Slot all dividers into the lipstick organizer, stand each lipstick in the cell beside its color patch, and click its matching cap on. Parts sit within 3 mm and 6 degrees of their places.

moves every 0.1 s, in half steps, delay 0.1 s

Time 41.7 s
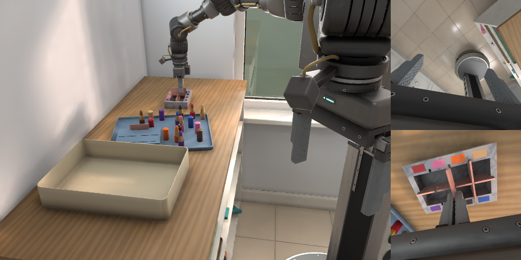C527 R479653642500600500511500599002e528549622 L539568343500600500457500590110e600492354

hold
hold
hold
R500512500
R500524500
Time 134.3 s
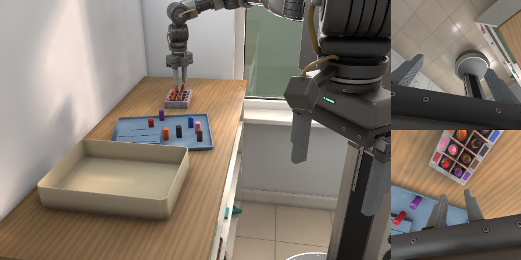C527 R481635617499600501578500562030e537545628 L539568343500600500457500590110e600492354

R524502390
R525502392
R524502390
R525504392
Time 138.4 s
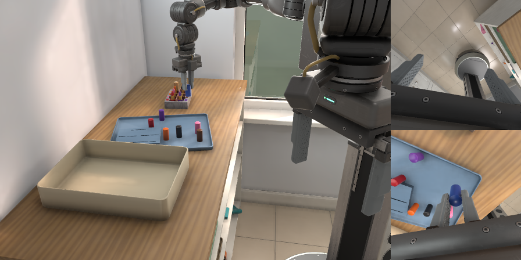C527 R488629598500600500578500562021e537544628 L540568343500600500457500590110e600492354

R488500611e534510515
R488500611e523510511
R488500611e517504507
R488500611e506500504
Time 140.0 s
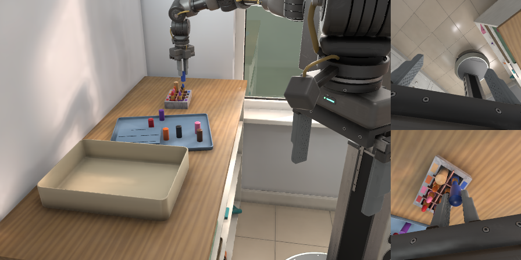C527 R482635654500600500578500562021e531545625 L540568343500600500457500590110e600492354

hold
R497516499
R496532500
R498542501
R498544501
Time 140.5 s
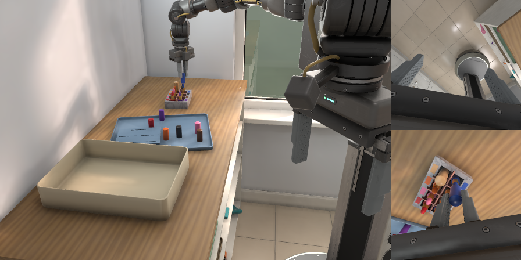C527 R481639654500600500578500562021e529547623 L540568343500600500457500590110e600492354

R500540500
R500532500
R501528502
R500524500
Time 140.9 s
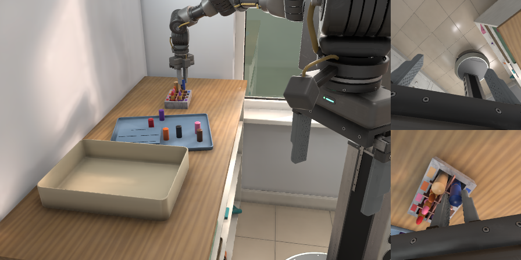C527 R481647654500600500578500562021e527549622 L539568343500600500457500590110e600492354

R499522498
R500524500
hold
R498522501
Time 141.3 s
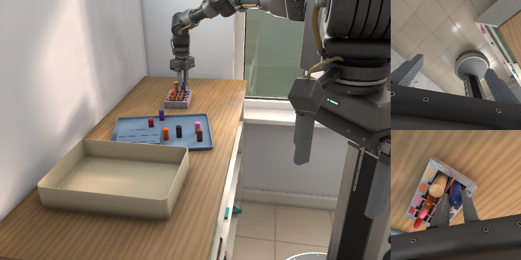C527 R481648654499600501578500562021e527550621 L540568342500600500457499590110e600492354

R498506501
R498490501
R498488501
hold
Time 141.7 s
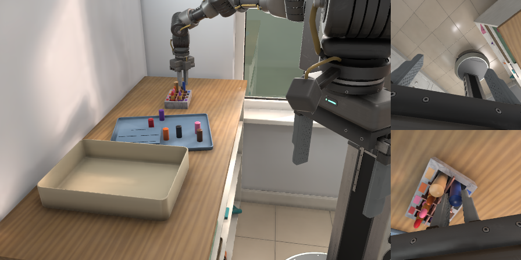C527 R481648654500600500578500562021e528549622 L539568343500600500457500590110e600492354

R504492498
hold
hold
hold
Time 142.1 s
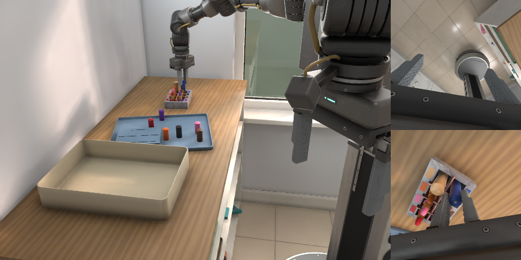C527 R481646654500600500578500562021e528549622 L540568343500600500457500590110e600492354

hold
hold
R503504496
R505510496
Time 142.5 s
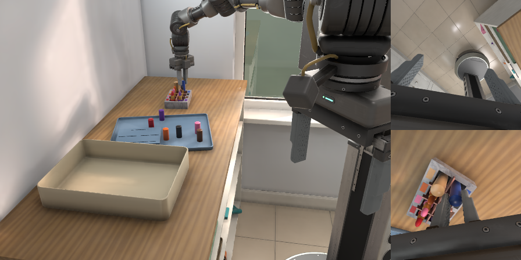C527 R481647654500600500578500562021e528549622 L539568343500600500457500590110e600492354

R504510498
hold
hold
hold
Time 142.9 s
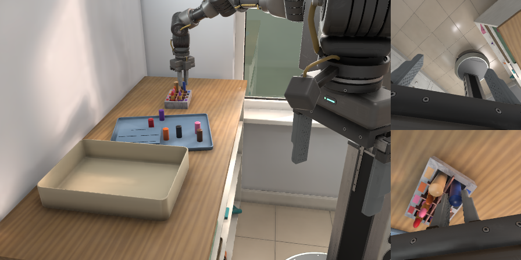C527 R481648654500600500578500562021e528549622 L540568343500600500457500590110e600492354

hold
R500502500500500500510
R500502500500500500509
hold
hold
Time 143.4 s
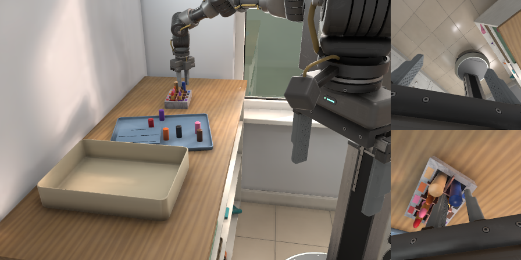C527 R481649654500600500578500562031e528549622 L540568343500600500457500590110e600492354

R500492500
R500478500
R500458496
R498438487
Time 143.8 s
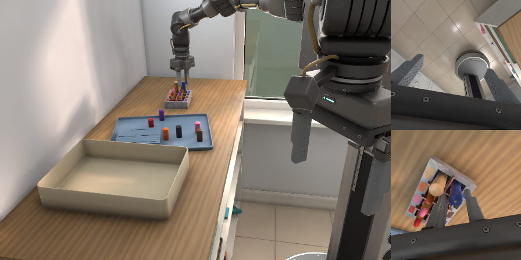C527 R481646654500600500578500562031e529548623 L539568343500600500457500590110e600492354

R496438460
R491454422
R485474392
R482490377
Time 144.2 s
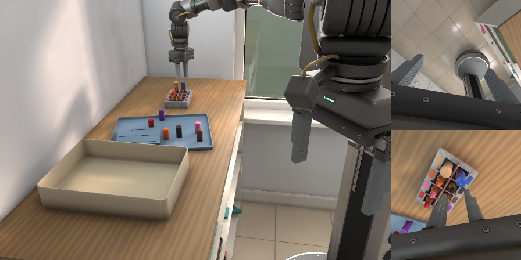C527 R480636644500600500578500562030e535545627 L540568343500600500457500590110e600492354

R481498376
R483500375
R484500376
R484500376
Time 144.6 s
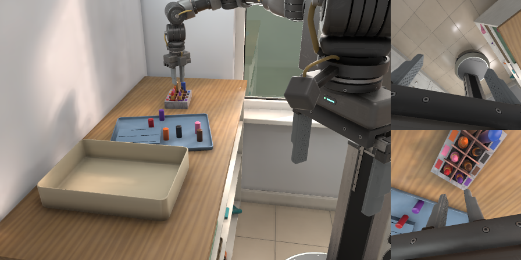C527 R476635619500600501578500562030e532544625 L539568343500600500457500590110e600492354

R483500379
R482500377e448496467
R484502376e443494461
R482500377e443492452
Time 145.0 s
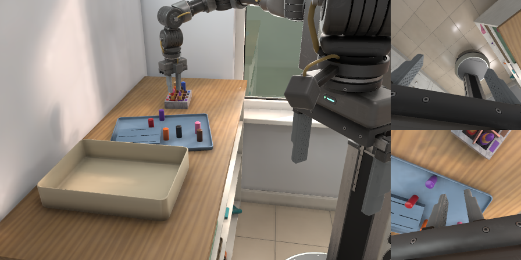C527 R473635595500600501578500562030e522544619 L540568343500600500457500590110e600492354

R485500378
R485498378
R486502380
R483506379
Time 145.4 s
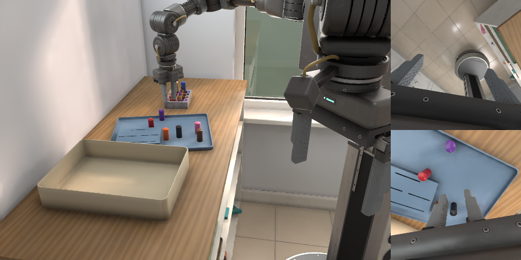C527 R470635571500600501578500562030e510544607 L540568343500600500457500590110e600492354

R486514393
R489524419
R494528452
R497526479
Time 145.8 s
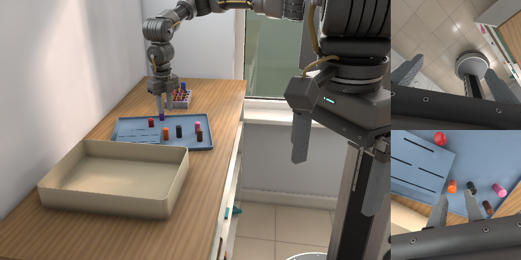C527 R467639552500600501578499562030e501546595 L539568343500600500457500590110e600492354

R498518496
R501508502
hold
hold
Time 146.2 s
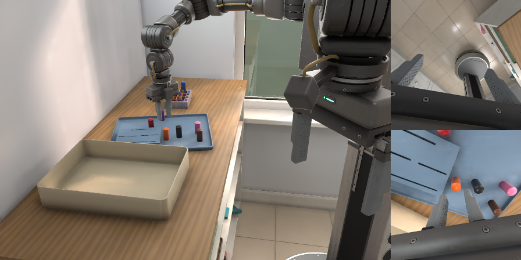C527 R467642550500600500578500562030e500547594 L540568343500600500457500590110e600492354

hold
R499524498
R500548500e495516489
R502564499
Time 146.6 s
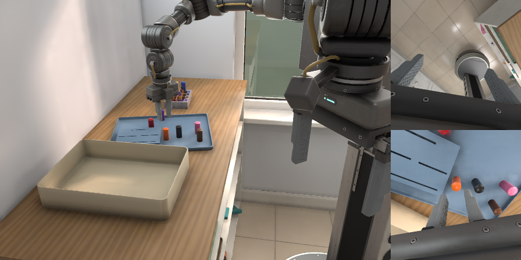C527 R467644550500600500578500562030e500549593 L540568343500600500457500590110e600492354

R500560500
R500548500
R500532500
R500514500
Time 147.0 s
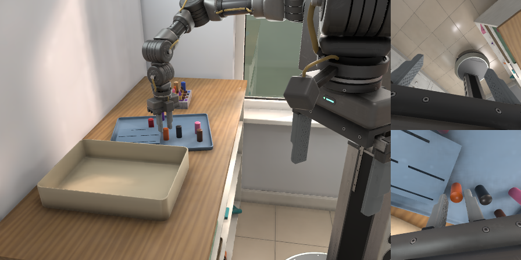C527 R467655550500600500578500562030e499554590 L539568343500600500457500590110e600492354

R503504501
hold
hold
hold
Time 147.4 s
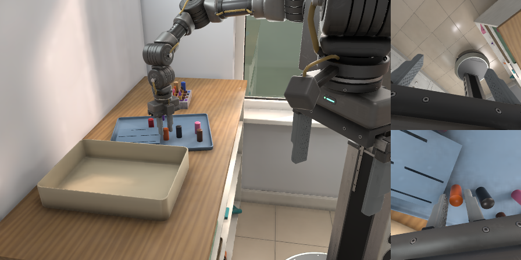C527 R467656550500600500578500562030e499554590 L539568343500600500457500590110e600492354

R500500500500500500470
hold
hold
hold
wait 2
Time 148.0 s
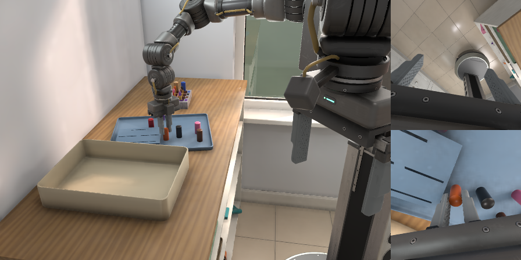C527 R467656550500600500578500562021e499554590 L540568343500600500457500590110e600492354

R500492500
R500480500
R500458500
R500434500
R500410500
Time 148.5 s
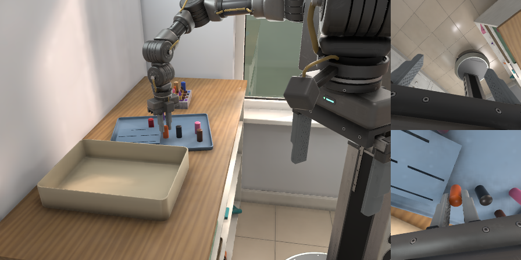C527 R467651550500600500578500562021e499550592 L539568343500600500457500590110e600492354

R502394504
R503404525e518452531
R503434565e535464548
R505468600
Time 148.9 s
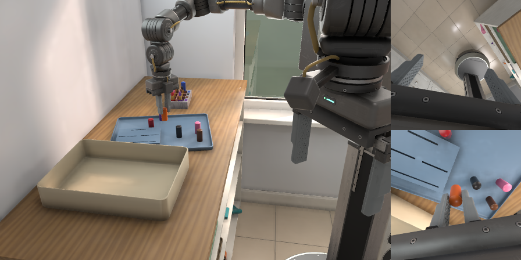C527 R467632553499600500578500562022e503542599 L540568343500600500457500590110e600492354

R507488619
R506496622
R507500619
R506500617
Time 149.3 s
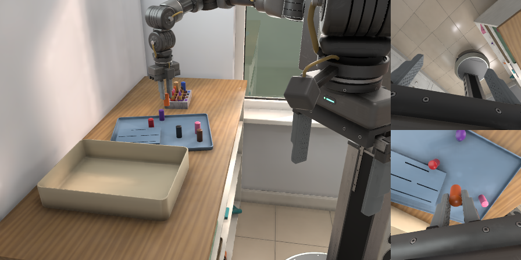C527 R468629576500600500578500562021e515542612 L539568343500600500457500590110e600492354

R505500615
R506500617
R505500615
R506500617
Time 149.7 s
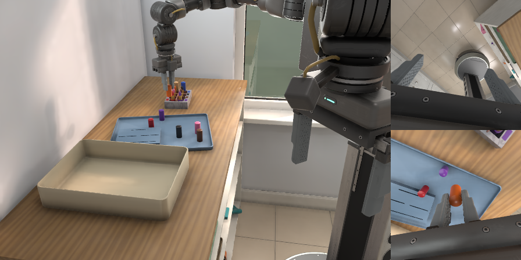C527 R470629599500600500578500562021e524543620 L540568343500600500457500590110e600492354

R506500617
R506500617
R505498615
R505502615
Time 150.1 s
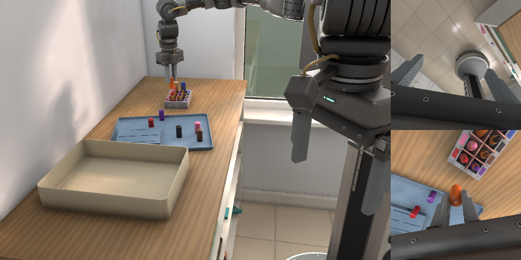C527 R471630622500600499578500562021e528544623 L540568343500600500457500590110e600492354

R505506615
R505514600
R500522573
R500526540
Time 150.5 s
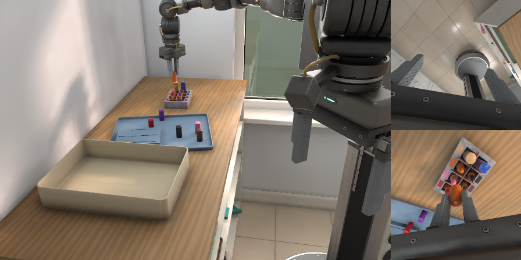C527 R472631643500600499578500562021e525545620 L540568343500600500457500590110e600492354

R499524516
R499516503
hold
hold
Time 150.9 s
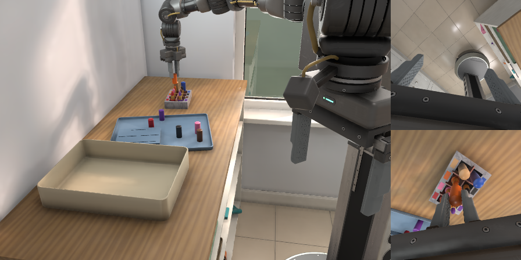C527 R472636647500600500578500562021e523547619 L539568343500600500457500590110e600492354

hold
hold
R499516498
R499530498e493504495
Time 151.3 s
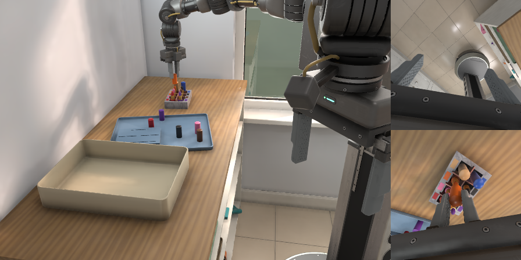C527 R472636647500600500578500562021e523547619 L540568343500600500457500590110e600492354

R500542500
R500542500
R500540500
R500532500
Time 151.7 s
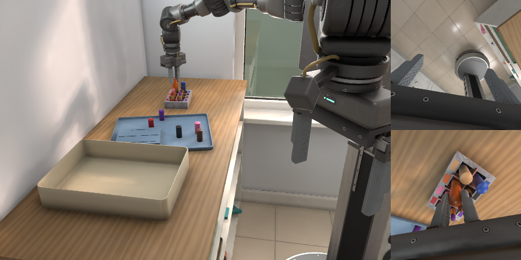C527 R472644647500600500578500562021e521550617 L539568343500600500457500590110e600492354

R500528500
R502526499
R500522500
R500524500
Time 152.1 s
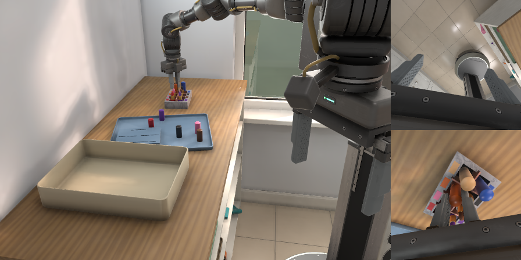C527 R472648647499600500578500562021e520552616 L540568343500600500457500590110e600492354

hold
R498522501
R498506501
R498490501
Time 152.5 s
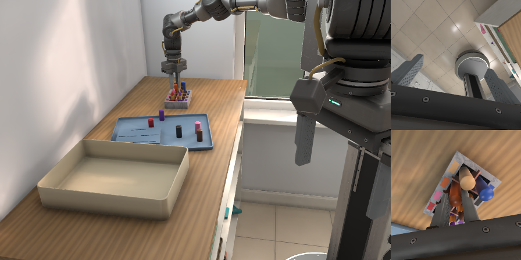C527 R472648646499600501578500562021e520552616 L540568342500600500457500590110e600492354

R498488501
R503488501
hold
R503494496
